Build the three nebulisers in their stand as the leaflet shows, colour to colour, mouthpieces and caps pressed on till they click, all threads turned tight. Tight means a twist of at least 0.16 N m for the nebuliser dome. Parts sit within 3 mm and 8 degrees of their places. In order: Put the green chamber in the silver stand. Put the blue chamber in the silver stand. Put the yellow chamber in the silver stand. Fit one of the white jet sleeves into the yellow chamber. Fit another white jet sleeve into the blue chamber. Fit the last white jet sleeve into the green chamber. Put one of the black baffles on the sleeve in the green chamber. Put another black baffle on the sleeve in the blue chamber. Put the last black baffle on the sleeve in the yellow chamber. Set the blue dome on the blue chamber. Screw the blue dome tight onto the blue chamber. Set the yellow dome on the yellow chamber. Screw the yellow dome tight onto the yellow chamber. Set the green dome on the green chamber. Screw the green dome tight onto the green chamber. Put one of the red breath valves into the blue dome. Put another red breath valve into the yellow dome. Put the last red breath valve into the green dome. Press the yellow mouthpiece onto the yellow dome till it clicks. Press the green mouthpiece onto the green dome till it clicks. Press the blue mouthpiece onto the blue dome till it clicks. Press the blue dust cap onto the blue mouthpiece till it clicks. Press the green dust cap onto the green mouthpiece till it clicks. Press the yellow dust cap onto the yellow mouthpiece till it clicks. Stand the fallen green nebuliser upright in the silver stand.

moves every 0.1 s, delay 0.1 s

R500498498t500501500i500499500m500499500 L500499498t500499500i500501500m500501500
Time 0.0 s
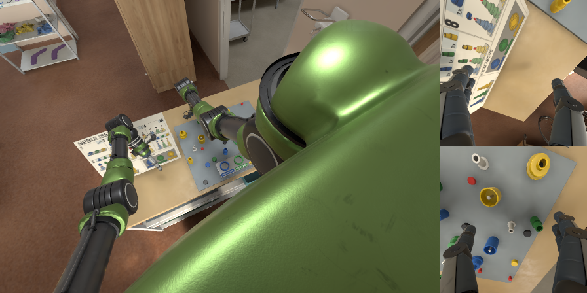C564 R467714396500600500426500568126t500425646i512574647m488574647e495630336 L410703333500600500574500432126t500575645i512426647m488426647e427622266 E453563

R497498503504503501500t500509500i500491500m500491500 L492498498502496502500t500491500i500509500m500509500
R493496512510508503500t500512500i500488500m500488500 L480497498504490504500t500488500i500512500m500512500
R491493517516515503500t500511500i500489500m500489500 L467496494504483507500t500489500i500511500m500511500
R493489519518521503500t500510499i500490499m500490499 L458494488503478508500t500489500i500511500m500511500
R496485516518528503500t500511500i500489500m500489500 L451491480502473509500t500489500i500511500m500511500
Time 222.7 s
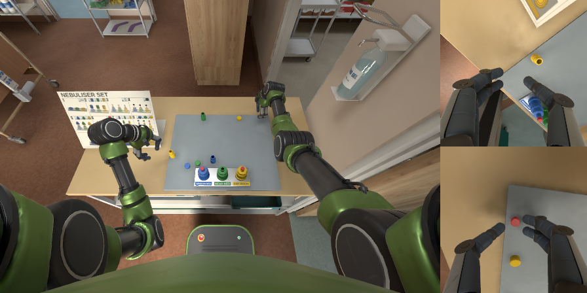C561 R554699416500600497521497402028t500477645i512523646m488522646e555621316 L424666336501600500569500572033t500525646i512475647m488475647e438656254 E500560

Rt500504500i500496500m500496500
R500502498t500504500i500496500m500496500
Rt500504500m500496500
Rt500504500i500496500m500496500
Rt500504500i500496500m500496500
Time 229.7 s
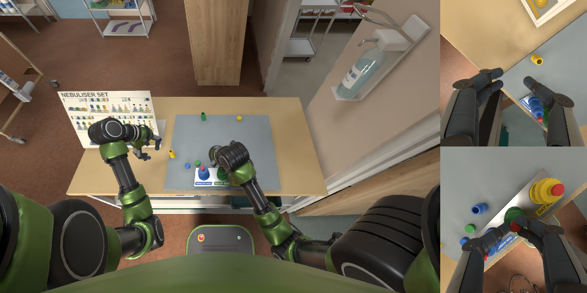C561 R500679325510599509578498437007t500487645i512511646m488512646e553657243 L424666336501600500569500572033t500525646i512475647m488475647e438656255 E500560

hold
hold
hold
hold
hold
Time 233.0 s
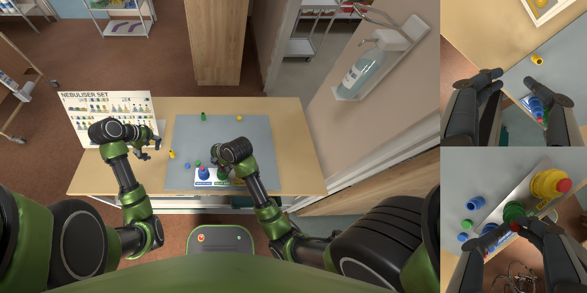C561 R499681324503600497578496437009t500486645i512512646m488513646e552657246 L424666336501600500569500572033t500525646i512475647m488475647e438656255 E500560

Ri500503500m500503500
hold
Ri500502500
R501499499t500498500i500503500m500502500 Lt500502500i500499500m500498500
R503492500t500496500i500504500m500503500 L504504503500502500500t500503500i500498500
R506484500 L509509510500505500500m500498500
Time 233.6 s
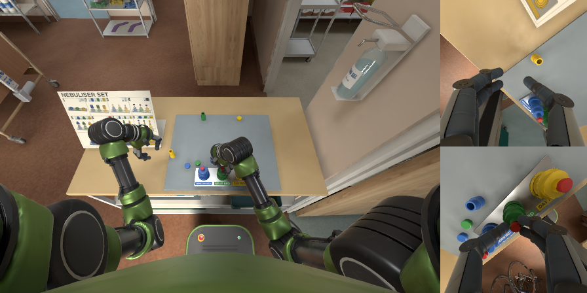C561 R499681324503600497578496437016t500483645i512515646m488517646e552657246 L424666336501600500569500572034t500526646i512475647m488475647e438656255 E500560

R521478503501501500500t500492501i500508501m500507501 L517522520500508501500
R539478506501502500500 L523534528500510501500
R556480509 L526542531500511501500
R566484510501503501500m500503500 L526543531500512501500
R572487511501503501500 L522536525500511501500
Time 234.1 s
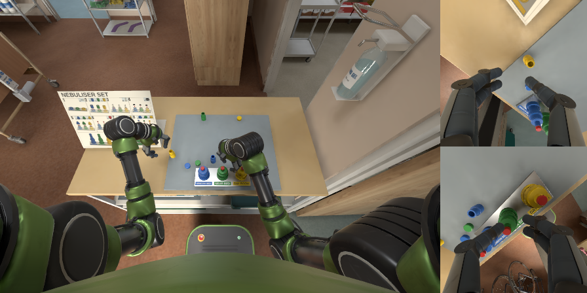C561 R509674326503600498577496436031t500475646i512523647m488523647e552657246 L430675344500600499576501565038t500528646i512473647m488473647e439655258 E500560

R574488511501503501500i500501500 L516528518500510500500
R574489511501503500500 L509517510
R574489511501504500500 L504509504500504500500
R573489512501504500500 L502503501
R573489512501504500500
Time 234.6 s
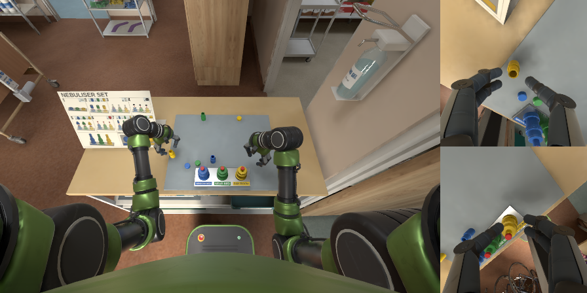C561 R538669331501600499574499433033t500475646i512525647m488525647e553657245 L436686351499600499583502555038t500528646i512473647m488473647e439655261 E500560

R569490511501503500500
R563492509501503500500
R550495507
R536498505501502500500
R521499503500502500500
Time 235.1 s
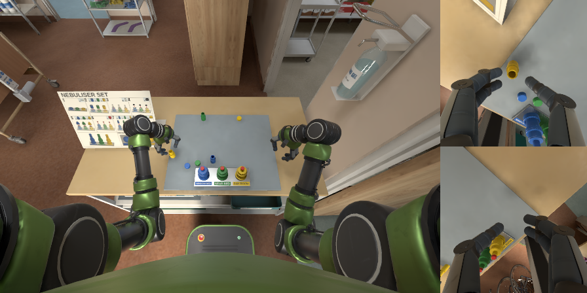C561 R564666336500600500571501430033t500475646i512525647m488525647e556656253 L436686351499600499584502555038t500528646i512473647m488473647e439655261 E500560

hold
hold
R501500499
hold
hold
L500509499t500499500i500502500m500501500
